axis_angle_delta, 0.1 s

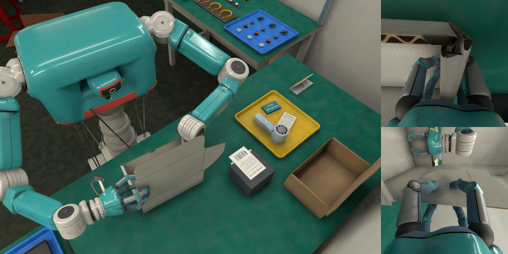R 514 -43 178, 0 99 -13, 71 9 70, 32, tips 0 -24 122, 22 0 122, 0 22 121, -21 0 121. L 436 169 15, 1 -2 -100, -73 69 -2, 12, tips 0 14 121, 11 0 120, 0 -12 119, -13 0 121. Base. Camera 869 -97 941, -50 30 -81, 52 86 0

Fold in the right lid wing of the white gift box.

right position: -0.3 -2.1 0.0; rotation: 0.25 0.82 -0.51 0.1; gripper: 5.6; thumb: 0.0 -0.8 0.1; index: 1.6 0.0 0.2; middle: 0.0 1.3 0.2; ring: -1.3 0.0 0.2
left position: 0.0 0.0 0.0; rotation: -0.62 0.14 0.77 0.3; gripper: 0.0; thumb: 0.0 -0.6 -0.2; index: -1.2 0.0 -0.8; middle: -0.1 0.7 -0.4; ring: 1.3 0.0 -0.8
base: 0.0 0.0 0.0
